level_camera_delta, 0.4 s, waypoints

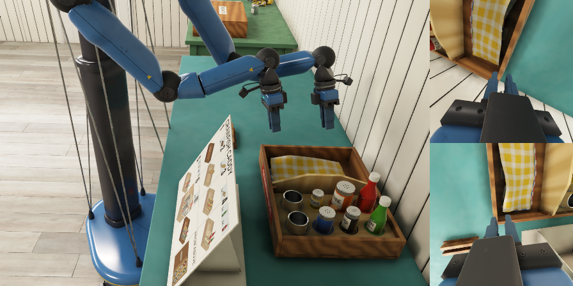R 223 644 1044, 20 96 -17, 13 -20 -97, 18. L 407 644 1069, 19 94 -29, -12 31 94, 18. Base. Camera 799, 2 57 82, 100 -4 0

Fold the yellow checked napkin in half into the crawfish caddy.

R488479512502493503500 L486479524504492502500 B500500500
